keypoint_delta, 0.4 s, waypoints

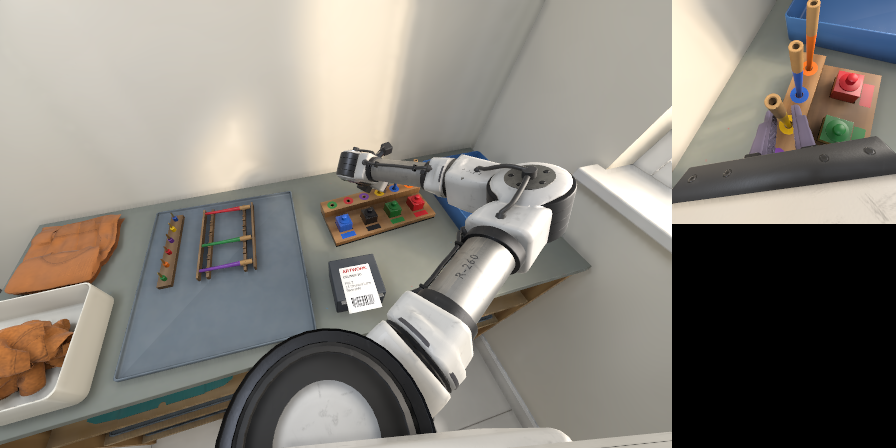R 142 548 612, 47 70 54, 76 0 -65, 21. Base. Camera 1464, 0 78 63, 100 0 0

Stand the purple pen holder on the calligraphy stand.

R497493496491501505505501492 B500500500
